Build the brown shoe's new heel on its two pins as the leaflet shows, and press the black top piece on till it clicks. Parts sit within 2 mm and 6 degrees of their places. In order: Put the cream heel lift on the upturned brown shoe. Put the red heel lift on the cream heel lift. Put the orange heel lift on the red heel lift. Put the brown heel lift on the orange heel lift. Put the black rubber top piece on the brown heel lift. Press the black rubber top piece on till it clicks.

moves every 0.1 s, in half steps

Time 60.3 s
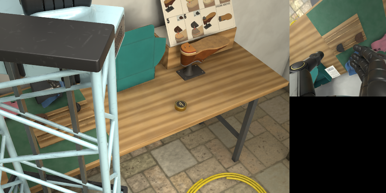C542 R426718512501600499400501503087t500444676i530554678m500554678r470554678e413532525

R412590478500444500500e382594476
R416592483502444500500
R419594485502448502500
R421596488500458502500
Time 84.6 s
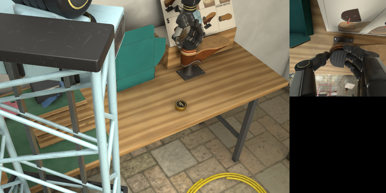C542 R552725598503600502585497552051t500464675i530525675m500538678r470536678e506575526

Rt500491500i500519502r500506500
Ri500521502m500503500r500504500
Rt500496501i500518502m500499500
Ri500504501
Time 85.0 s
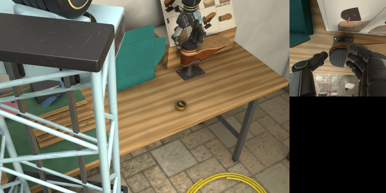C542 R553725597503600502585497552063t500456676i530547678m500542678r470541678e507575526

Ri500497500
Rt500501500i500494500
hold
hold
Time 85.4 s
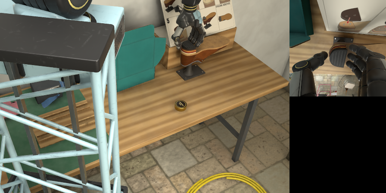C542 R553725597503600502585497552062t500456676i530542678m500542678r470541678e506575526

R500490500i500499500
R500480500
R500474500
R500476498
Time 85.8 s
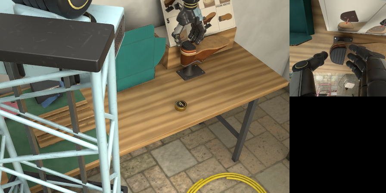C542 R553721597503600502585496552062t500457676i530542678m500542678r470541678e506572526

R500484500
hold
hold
hold
R500500498t500504500i500497500m500496500r500497500
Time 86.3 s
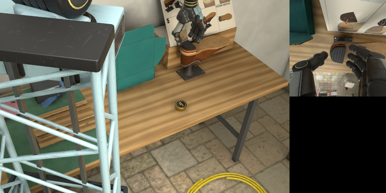C542 R552720597503600502585497552061t500457676i530542678m500542678r470541678e506570527

R502500498t500507500i500493500m500492500r500493500
R502500498498502502500t500510500i500490500m500489500r500490500
R502500498498504502500t500512500i500488500m500488500r500488500
R504500499500504502500t500512500i500488500m500488500r500488500
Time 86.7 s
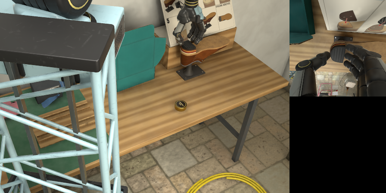C542 R553720597502600501586498550040t500467676i530531678m500530679r470530678e507570526

R503500496500504502500t500512500i500488500m500488500r500488500
R503500496t500512500i500488500m500494500r500489500
R502500498498502502500t500505500i500495500m500494499r500495500
R502500498498502502500t500505500i500495500m500495500r500496500
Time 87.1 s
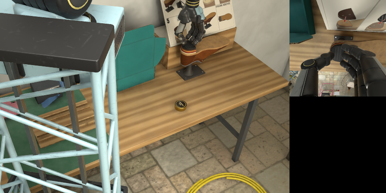C542 R554720597501600500587499549020t500478676i530520678m500521678r470519678e507571526

R502500498500502502500t500505498i500497499m500495499r500498499
R502500498500502502500t500502500i500498500m500499500r500499500
Rt500503499i500498499m500498499r500499499
R500500500t500506498i500497499m500496499r500497499
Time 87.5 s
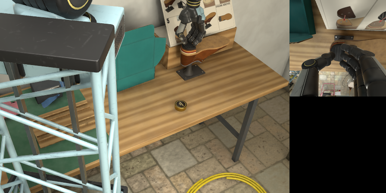C542 R554720596500600500588500548013t500481675i530517678m500518678r470518677e508572526

Rt500501500i500499500m500499500r500500501
R502498498500502500500t500499501i500501501r500500501
Rm500502501
R500500500
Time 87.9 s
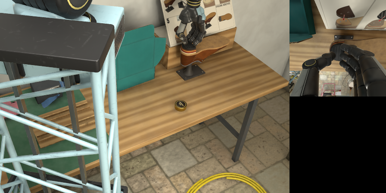C542 R554720596500600500588500547012t500481676i530517678m500517678r470518678e508572525

hold
hold
hold
R500502500
R500506500
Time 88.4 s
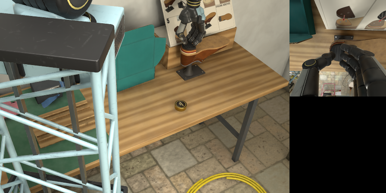C542 R554720596500600500588500547013t500481676i530517678m500517678r470517678e508572526

R500508500
R500508500
R500500500
hold
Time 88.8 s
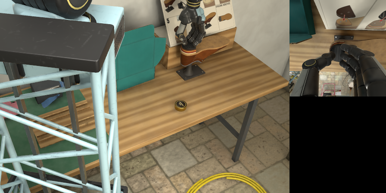C542 R554721596500600500588500547013t500481676i530517678m500517678r470517678e508573525

hold
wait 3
R500506498t500499500
R500510498
R500516498
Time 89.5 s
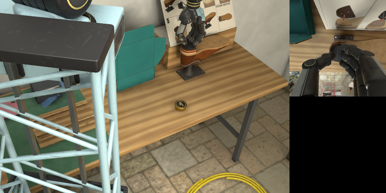C542 R554721596500600500588500547013t500481676i530517678m500517678r470517678e508573525

R500520498
R500522498m500501500r500501500
R498526498i500501500
hold
